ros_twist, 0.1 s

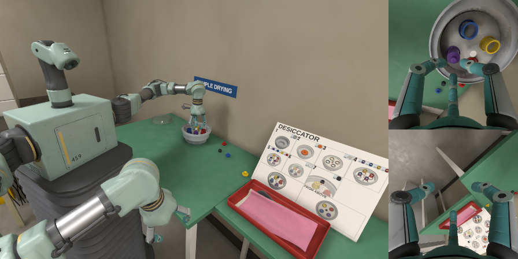R 489 -30 136, -1 39 -92, -1 92 39, 80, tips 0 -48 147, 41 24 147, -42 24 147. L 235 618 117, 0 2 -100, -64 77 1, 31, tips 0 23 146, 20 -12 147, -21 -12 147. Base. Camera 725 -332 616, -42 79 -44, 87 48 3

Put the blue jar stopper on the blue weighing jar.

right_twist: {linear: {x: 0.000, y: 0.000, z: 0.000}, angular: {x: 0.00, y: 0.00, z: 0.00}}
right_gripper: {position: 0.080}
right_thumb: {thumb_x: 0.000, thumb_y: 0.000, thumb_z: 0.000}
right_index: {index_x: 0.000, index_y: 0.000, index_z: 0.000}
right_middle: {middle_x: 0.000, middle_y: 0.000, middle_z: 0.000}
left_twist: {linear: {x: 0.123, y: -0.015, z: 0.000}, angular: {x: 0.00, y: 0.00, z: 0.00}}
left_gripper: {position: 0.032}
left_thumb: {thumb_x: 0.000, thumb_y: 0.000, thumb_z: 0.000}
left_index: {index_x: 0.000, index_y: 0.000, index_z: 0.000}
left_middle: {middle_x: 0.000, middle_y: 0.000, middle_z: 0.000}
cmd_vel: {linear: {x: 0.000, y: 0.000}, angular: {z: 0.00}}
